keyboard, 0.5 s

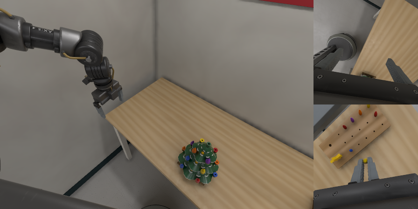R 647 670 36, 13 94 -31, -94 1 -35, 11. L -206 476 422, 0 100 0, 52 0 85, 110. Base. Camera 814, 0 74 67, 100 0 0

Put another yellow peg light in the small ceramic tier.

R> a97 r60 w82 e6 x3
